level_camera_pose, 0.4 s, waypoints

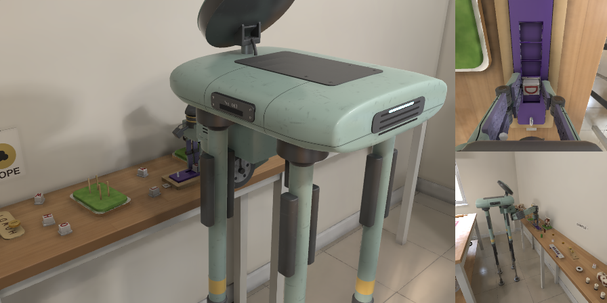R -104 650 1408, 0 100 -1, 65 0 -76, 32. Base. Camera 1554, 0 40 92, 100 0 0
R474662602500600499565500424032 B500500500

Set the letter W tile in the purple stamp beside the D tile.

R473654601500600499566500425045
